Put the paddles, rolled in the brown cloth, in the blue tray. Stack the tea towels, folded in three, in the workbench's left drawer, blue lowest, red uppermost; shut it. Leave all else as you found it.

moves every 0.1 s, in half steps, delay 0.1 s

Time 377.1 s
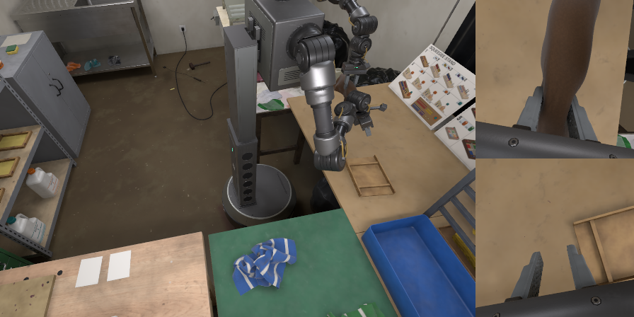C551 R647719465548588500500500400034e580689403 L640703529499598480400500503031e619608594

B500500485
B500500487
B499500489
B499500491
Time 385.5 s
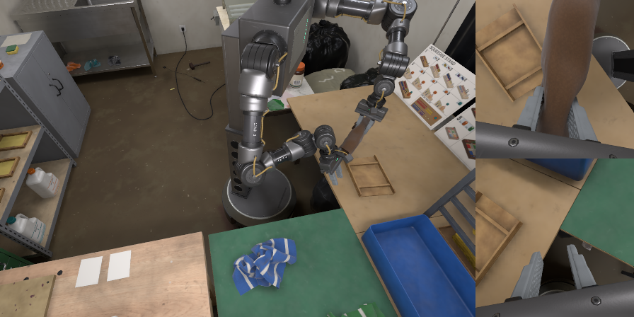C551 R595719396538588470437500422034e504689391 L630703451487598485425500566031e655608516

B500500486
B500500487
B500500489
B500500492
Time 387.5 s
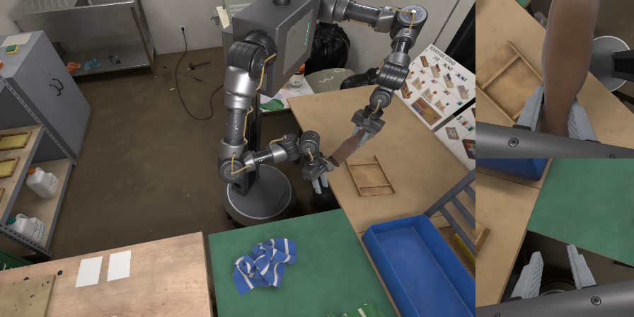C551 R577719387532588464425500434034e486689396 L620703435484598487436500577031e655608495

B500500485
B500500486
B500500488
B500500490
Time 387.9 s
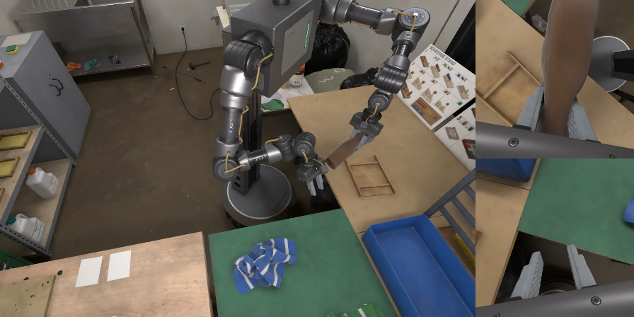C551 R571719385531588463422500437034e482689398 L617703431484598488440500580031e654608489

B500500493
B500500495
hold
B500500499
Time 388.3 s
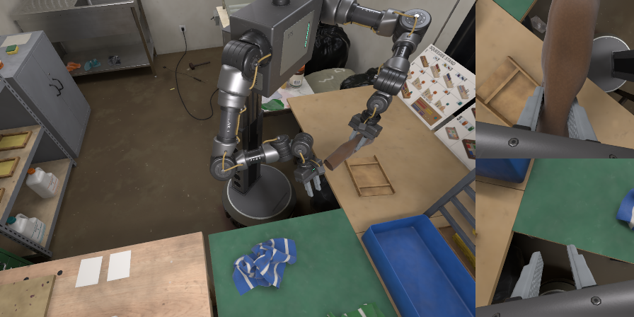C551 R569719384530588462421500439034e479689399 L615703429484598488441500581031e654608486

B500500498
B500500495
B500500493
B500500490
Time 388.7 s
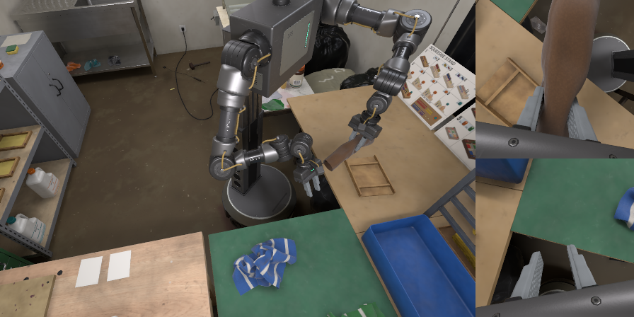C551 R568719383529588462420500439034e478689399 L615703428483598488442500581031e654608485

B500500488
B500500487
B500500486
B500500484
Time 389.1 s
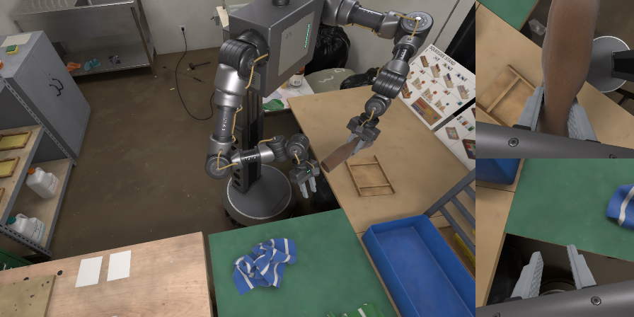C551 R563719382528588461418500443034e474689401 L611703425483598489445500584031e653608479

B500500483
B500500483
B500500483
B500500484
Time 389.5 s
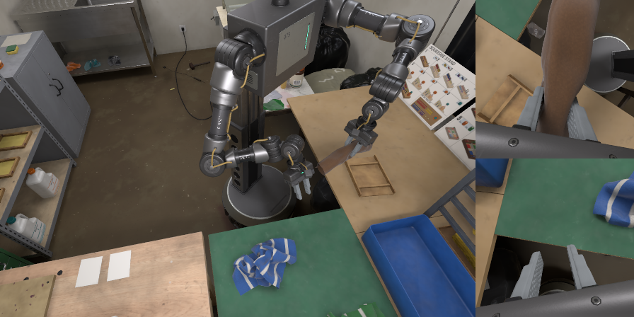C551 R556719380526588459415500447034e468689404 L607703420482598490450500587031e651608472

B500500485
B500500485
B500500487
B500500489
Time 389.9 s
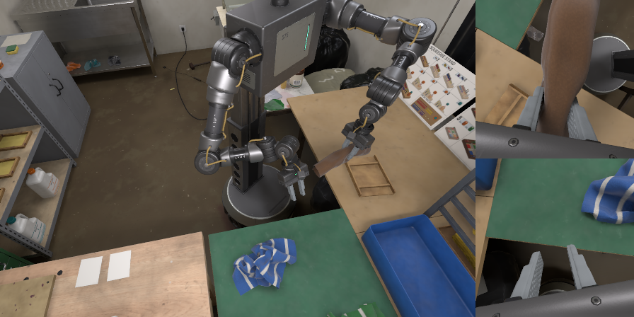C551 R551719379524588458413500451034e465689406 L604703417482598491453500588031e650608468

B500500491
B500500493
B500500496
hold
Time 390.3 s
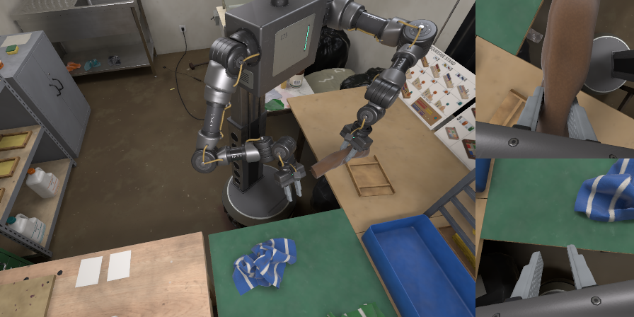C551 R548719378523588458412500453034e462689408 L601703415482598491456500590031e649608464

B500500498
B500500497
B500500494
B500500492
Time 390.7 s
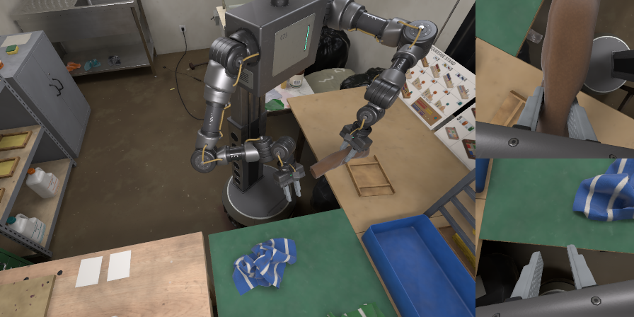C551 R547719378523588457411500454034e461689409 L601703415482598491456500590031e648608463

B500500490
B500500488
B500500486
B500500485
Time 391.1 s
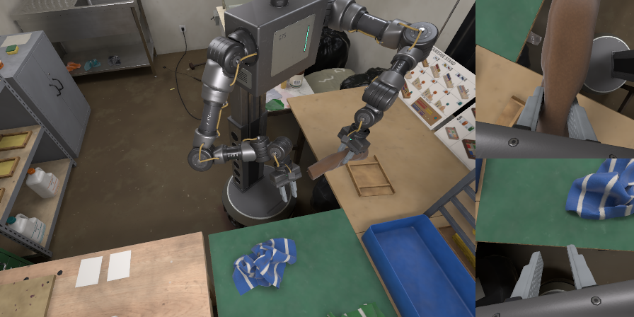C551 R543719377521588457410500456034e459689410 L598703412481598492459500591031e647608460

B500500484
B500500483
B500500483
B500500483
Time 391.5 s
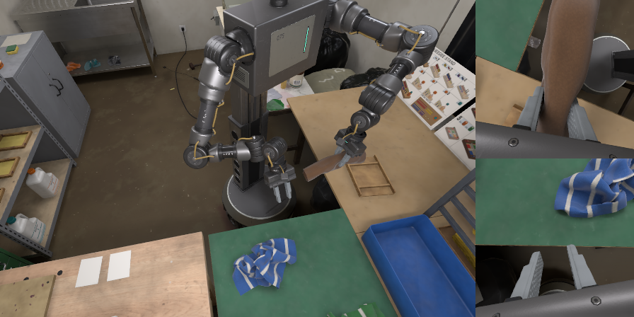C551 R537719376519588456408500461034e454689414 L593703409481598493464500593031e645608454

B500500484
B500500485
B500500486
B500500487
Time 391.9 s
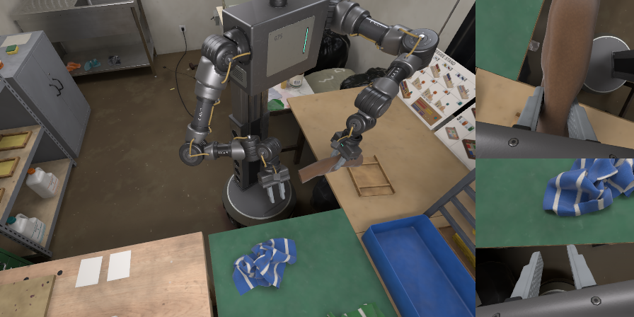C551 R531719376517588455406500465034e450689417 L589703406481598494468500595031e643608448

B500500489
B500500492
B500500494
hold
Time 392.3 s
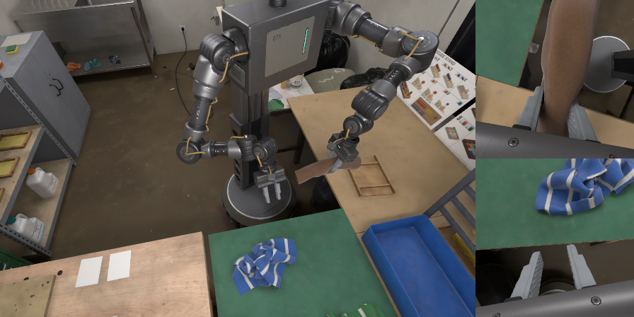C551 R526719376516588454405500468034e447689420 L585703404481598494471500596031e640608444

hold
B500500499
B500500498
B500500497
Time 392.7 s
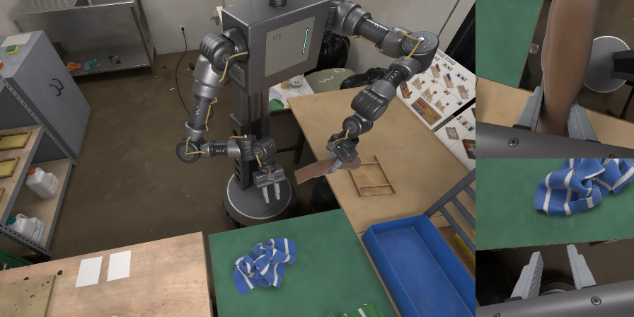C551 R526719376515588454405500469034e446689420 L585703403481598494472500596031e640608444

B500500496
B500500494
B500500493
B500500492
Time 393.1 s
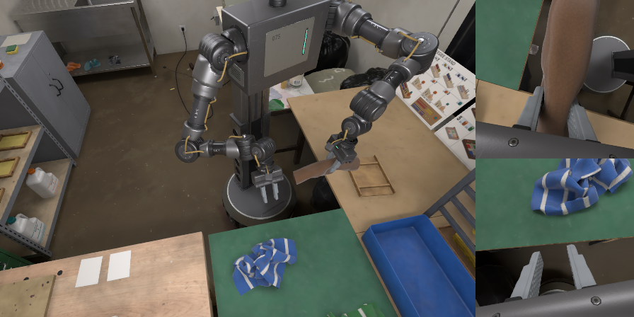C551 R524719376515588454405500470034e445689421 L584703403480598495473500596031e640608442

B500500490
B500500489
B500500488
B500500488
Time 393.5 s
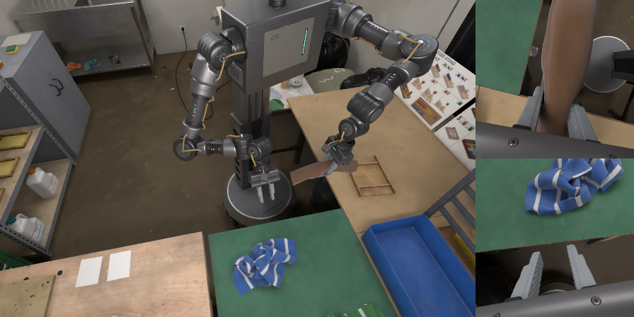C551 R520719376513588453404500473034e442689424 L580703401480598495476500597031e637608438

B500500486
B500500485
B500500484
B500500483
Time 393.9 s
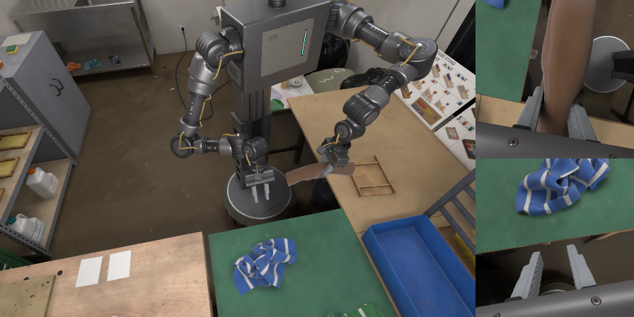C551 R514719376511588453403500478034e439689428 L575703398480598496481500598031e634608433

B500500482
B500500481
B500500480
B500500479
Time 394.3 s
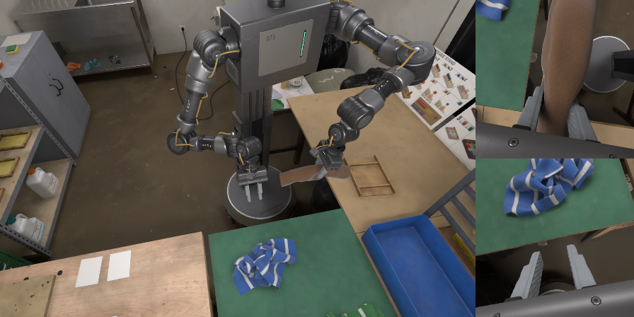C551 R507719377508588452401500483034e435689433 L569703396480598497486500599031e630608427

B500500478
B500500478
B500500477
B500500476
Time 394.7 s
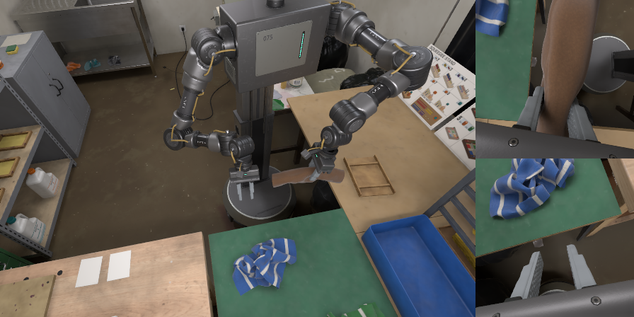C551 R498719379505588452401500490034e430689440 L562703393480598499493500600031e624608420

B500500475
B500500475
B500500474
B500500473
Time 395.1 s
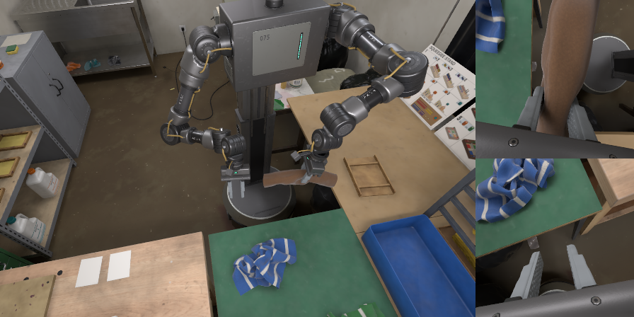C551 R489719381501588452400500498034e426689447 L553703390480598500501500600031e618608413

B500500473
B500500473
B500500472
B500500472
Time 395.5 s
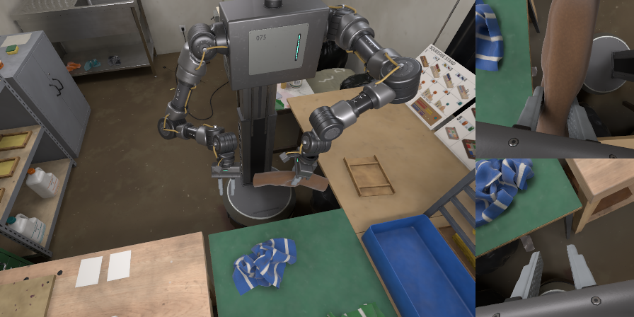C551 R480719384498588452400500505034e422689453 L545703389480598502508500600031e612608407

B500500472
B500500471
B500500471
R498500502 B500500471
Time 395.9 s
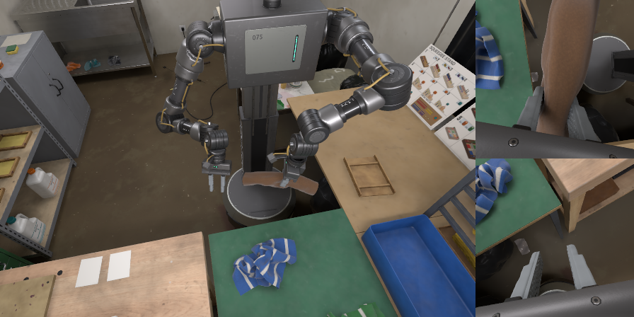C551 R468719389493588452401500515034e417689465 L534703387480598504518500598031e601608398

B500500471
B500500471
B500500471
B500500471
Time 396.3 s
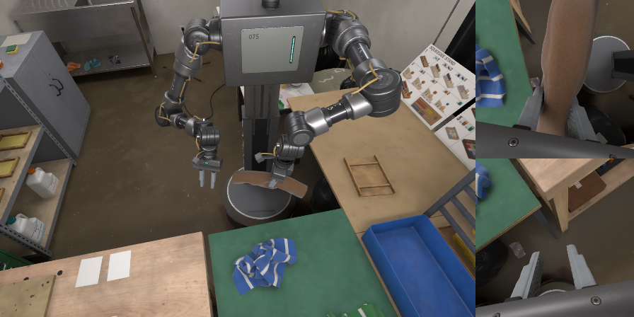C551 R459719394489588453403500522034e415689473 L524703387480598505526500597031e594608394

B500500472
B500500472
B500500471
B500500471
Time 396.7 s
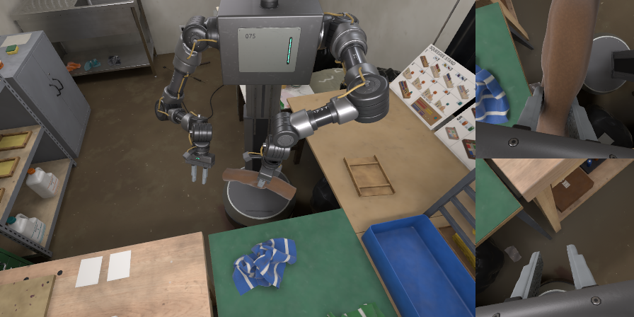C551 R449719401485588454405500532034e412689485 L513703388481598507535500594031e581608387

B500500472
B500500473
B500500473
B500500473
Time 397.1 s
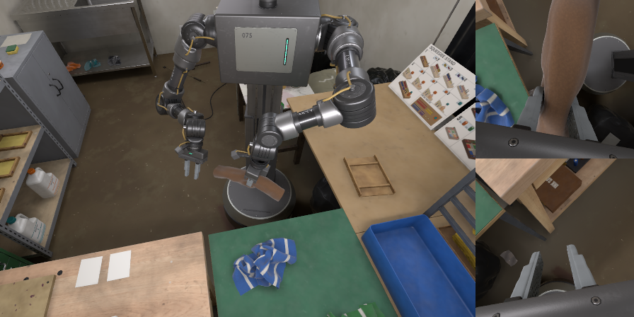C551 R441719408481588456408500540034e411689494 L503703389482598509543500590031e571608383

B500500474
B500500475
B500500475
B500500476
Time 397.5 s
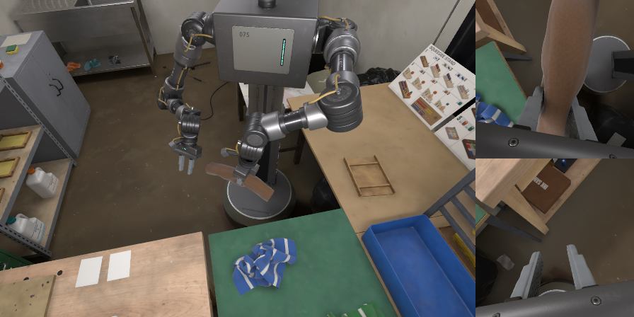C551 R434719414478588457411500546034e411689501 L495703391482598510549500587031e564608380

B500500476
B500500477
B500500478
B500500479
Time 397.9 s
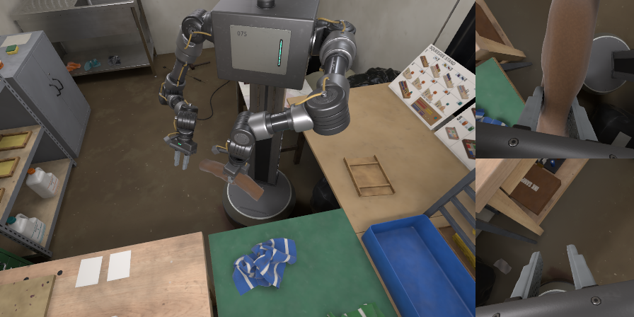C551 R427719422475588459415500553034e411689511 L487703394483598511555500583031e553608377

B500500479
B500500481
R502500499 B500500482
B500500483
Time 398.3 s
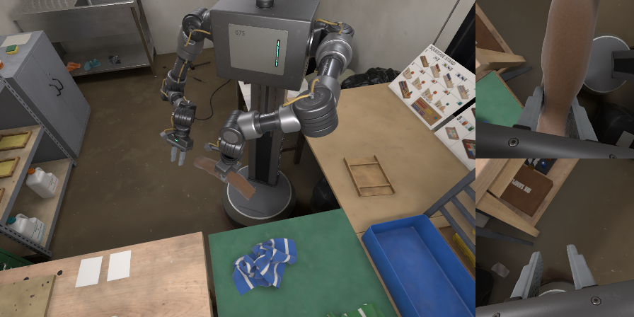C551 R423719428472588460418500558034e411689518 L480703396484598512560500580031e545608376

B500500483
B500500484
R500498500 B500500486
B500500487
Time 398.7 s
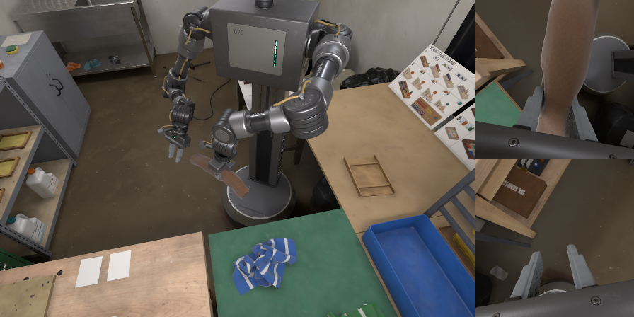C551 R419719433470588462421500562034e412689523 L475703399485598513564500577031e539608375

B500500488
B500500489
B500500490
B500500491
